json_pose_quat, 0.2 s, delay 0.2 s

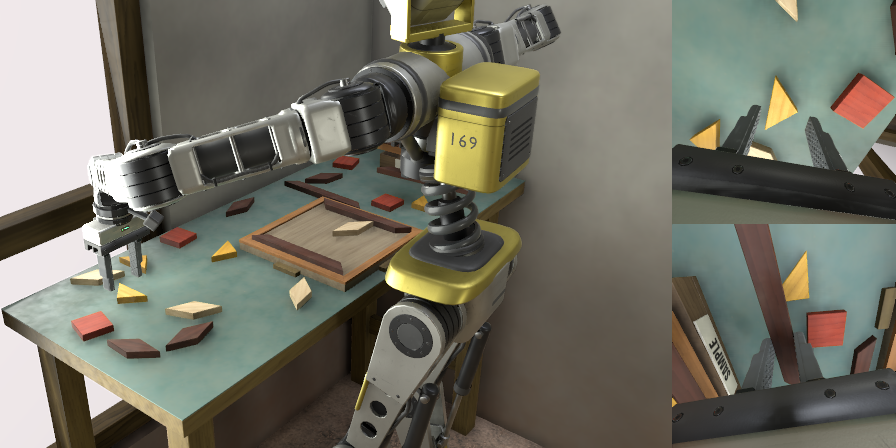R 265 -389 74, 1 0 -100, -1 100 0, 25. L 489 310 50, 0 1 -100, 5 100 1, 54. Base. Camera -510 1144 782, 48 -75 -45, -84 -54 1
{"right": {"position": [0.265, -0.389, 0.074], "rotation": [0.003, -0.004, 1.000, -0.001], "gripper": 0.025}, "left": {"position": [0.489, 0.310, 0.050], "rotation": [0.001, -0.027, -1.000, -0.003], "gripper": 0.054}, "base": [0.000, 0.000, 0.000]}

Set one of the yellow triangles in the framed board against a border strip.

{"right": {"position": [0.252, -0.313, 0.079], "rotation": [-0.001, -0.158, 0.987, -0.001], "gripper": 0.000}}
